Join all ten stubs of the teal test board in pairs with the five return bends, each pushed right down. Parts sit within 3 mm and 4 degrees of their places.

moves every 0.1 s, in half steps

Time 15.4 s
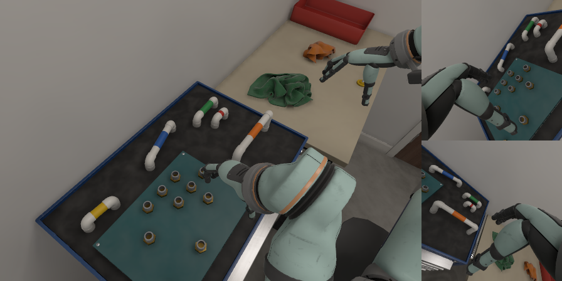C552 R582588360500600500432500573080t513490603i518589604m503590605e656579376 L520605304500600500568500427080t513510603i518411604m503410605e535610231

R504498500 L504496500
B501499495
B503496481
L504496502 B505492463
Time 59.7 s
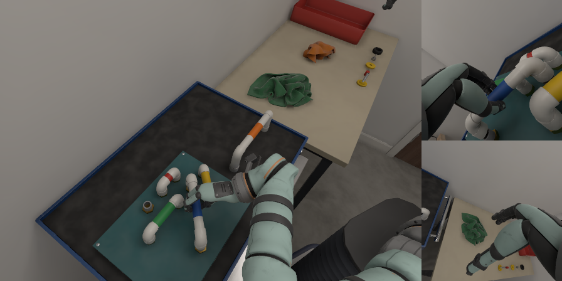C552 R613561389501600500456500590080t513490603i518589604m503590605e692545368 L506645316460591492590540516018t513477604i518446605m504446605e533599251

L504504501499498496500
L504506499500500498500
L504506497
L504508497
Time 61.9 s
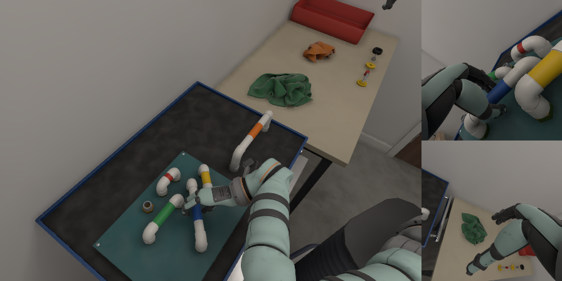C552 R613561389501600500456500590080t513490603i518589604m503590605e692545368 L506651316462592491591539516032t513483604i518438605m504438605e533597254

L508484498
L512468500t500501500
L513440502
L511414502
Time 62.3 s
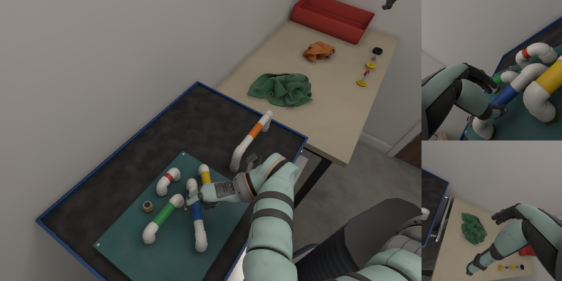C552 R613561389501600500456500590080t513490603i518589604m503590605e692545368 L508644316462592491591539516033t513484604i518438605m504438605e533598252

L508394500
L509390502500502500500
L519414521499508496500
L531446541500516492500
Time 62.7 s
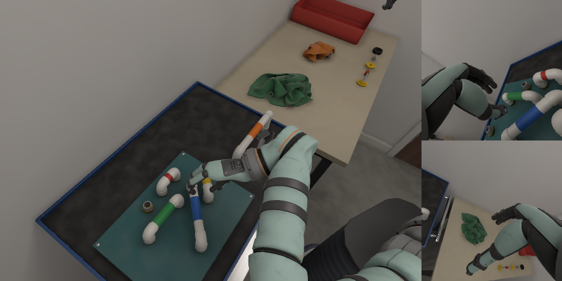C552 R613561389501600500456500590080t513490603i518589604m503590605e692545368 L510624319464593492592537514034t512484604i518438605m504438605e534597252

L546472564502524489500
L560488582501532485500
L569494596500538482500
L572496604500542480500e519440561
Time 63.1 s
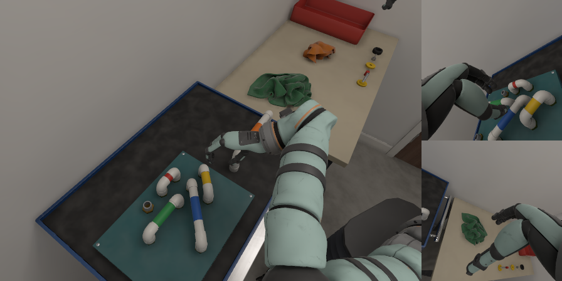C552 R613561389501600500457500590080t513490603i518589604m503590605e692545368 L519621333472596499596528496034t512484604i518438605m504438605e536583262

L575496605498544478500
L575498605498544478500
L573496606498542478500e522470575
L568498602496540480500e518484576
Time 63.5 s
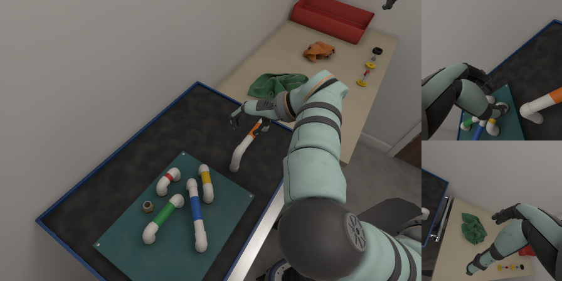C552 R613561389501600500456500590080t513490603i518589604m503590605e692545368 L537620360489599502592511462034t513484604i518438605m504438605e541573278

L558504586494534483500
L549514568495528487500
L531538543498518492500
L516560519501510496500
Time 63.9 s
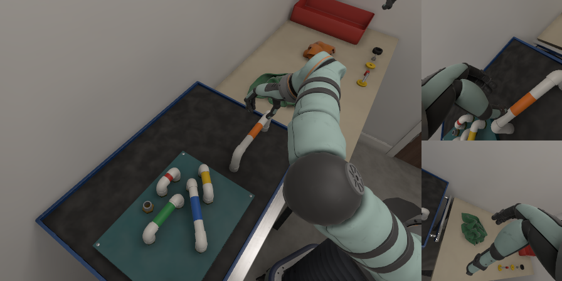C552 R613561390501600500456500590080t513490603i518589604m503590605e692545368 L547623375499600499583501445034t513484604i518438605m504438605e544572291

L507554505502504498500
L502536498e492516510
L502516498
hold
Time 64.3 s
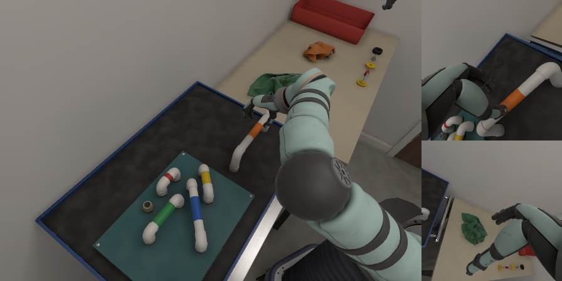C552 R613561389501600500456500590080t513490603i518589604m503590605e692545368 L547634376500600500582500443034t512484604i518438605m504438605e543574293

hold
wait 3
L502498498
hold
hold
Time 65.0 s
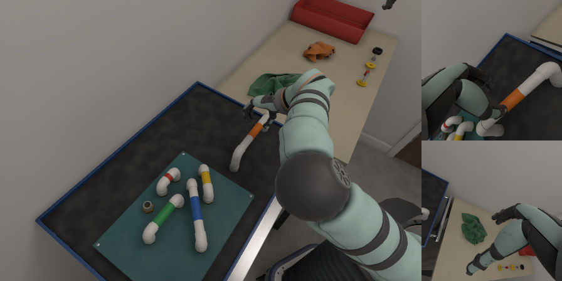C552 R613561389501600500456500590080t513490603i518589604m503590605e692545368 L547634376500600500582500443034t512484604i518438605m504438605e543575293

hold
L504506499
L502520500
L502534500
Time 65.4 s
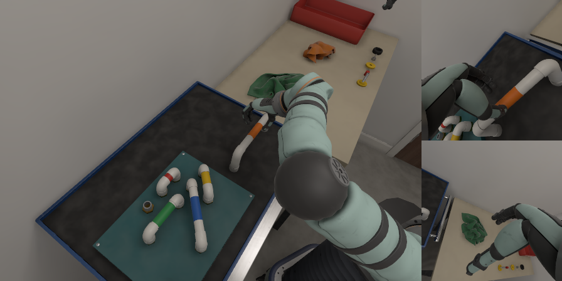C552 R613561389501600500456500590080t513490603i518589604m503590605e692545368 L547637376500600500582500443034t513484604i518438605m504438605e543575293

L502542500
L502536498
L504524497
L504510499
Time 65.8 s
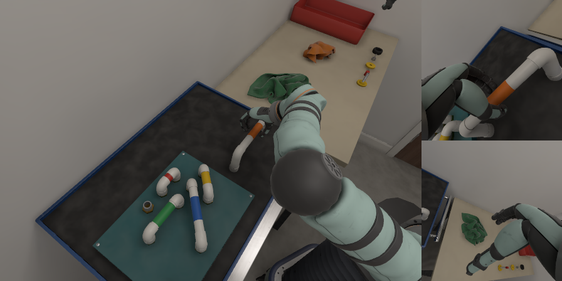C552 R613561389501600500456500590080t513490603i518589604m503590605e692545368 L547645376500600500582500443034t512484604i518438605m504438605e542577295

L504502499
hold
hold
Lt500498500i500502500m500503499
Lt500492500i500508500m500505499
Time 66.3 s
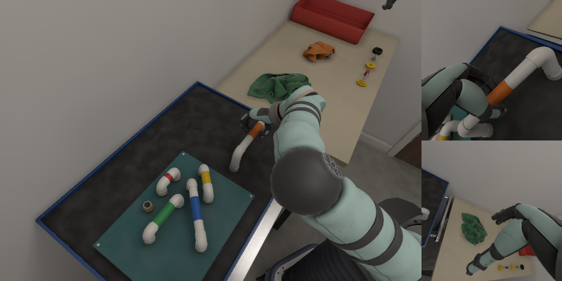C552 R613561389501600500456500590080t513490603i518589604m503590605e692545368 L547646376500600500582500443032t513483604i518439605m504439605e542577296

Lt500490500i500510500m500505500
Lt500496500i500504500m500504500
Lt500497500i500504500m500504500
Lt500502500i500499500m500505500
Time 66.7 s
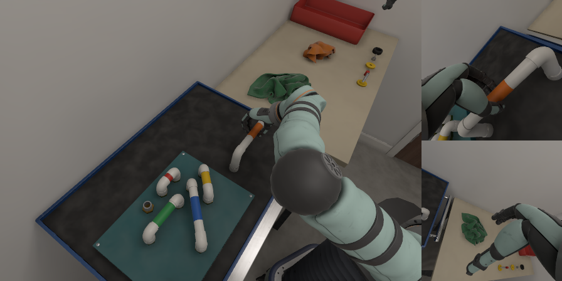C552 R613561389501600500456500590080t513490603i518589604m503590605e692545368 L547646376500600500582500443020t512477604i518445605m504445605e542577296

Lt500499500i500502500m500499500
Lt501495499i500503499m500499500
L504494497
L504484497i499504499m500501500
